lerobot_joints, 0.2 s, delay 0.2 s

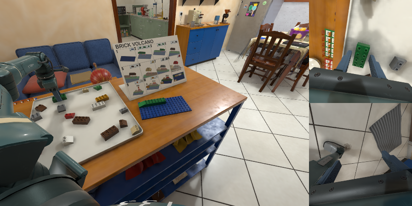R joints 28 51 -123 85 -126 31 -67, 6 -339 481, -43 0 -90, -69 -64 33, 110. L joints 94 78 -109 32 -79 77 -73, 328 780 888, 3 10 -99, -44 -89 -10, 46. Torso joints 354. Base. Head 30 39. Camera 104 43 1294, 67 39 -63, 50 -86 0
{"right_j1.pos": 27.5, "right_j2.pos": 51.2, "right_j3.pos": -122.9, "right_j4.pos": 85.3, "right_j5.pos": -126.2, "right_j6.pos": 31.3, "right_j7.pos": -67.5, "right_grip.pos": 100, "left_j1.pos": 93.8, "left_j2.pos": 77.9, "left_j3.pos": -109.0, "left_j4.pos": 31.7, "left_j5.pos": -79.0, "left_j6.pos": 77.4, "left_j7.pos": -73.1, "left_grip.pos": 42, "t1.pos": 354.4, "forward.pos": 0.0, "left.pos": 0.0, "turn_left.pos": 0.0, "pan.pos": 30.2, "tilt.pos": 38.7}

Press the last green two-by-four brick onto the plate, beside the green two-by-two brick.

{"right_j1.pos": 27.5, "right_j2.pos": 51.2, "right_j3.pos": -122.9, "right_j4.pos": 85.3, "right_j5.pos": -126.2, "right_j6.pos": 31.3, "right_j7.pos": -67.5, "right_grip.pos": 100, "left_j1.pos": 93.7, "left_j2.pos": 78.0, "left_j3.pos": -109.0, "left_j4.pos": 31.7, "left_j5.pos": -78.9, "left_j6.pos": 77.4, "left_j7.pos": -73.2, "left_grip.pos": 6, "t1.pos": 354.4, "forward.pos": -0.1, "left.pos": 0.1, "turn_left.pos": 0.0, "pan.pos": 30.1, "tilt.pos": 38.7}
